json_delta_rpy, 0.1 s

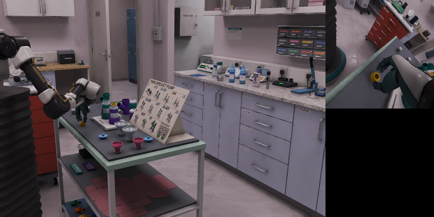R 373 -276 53, 0 0 -100, 42 91 0, 36, tips 15 21 125, 24 72 125, 6 73 125, -10 40 66, -22 39 60. Base. Camera -1215 -1334 613, 91 32 -26, 33 -94 0

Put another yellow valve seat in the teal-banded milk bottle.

{"arm": {"position": {"x": 0.4, "y": -0.2, "z": -0.5}, "grip": 0.30, "thumb": {"thumb_x": 0.1, "thumb_y": 2.8, "thumb_z": 0.0}, "index": {"index_x": 0.0, "index_y": -2.5, "index_z": 0.0}, "middle": {"middle_x": 0.0, "middle_y": -3.5, "middle_z": 0.0}}}
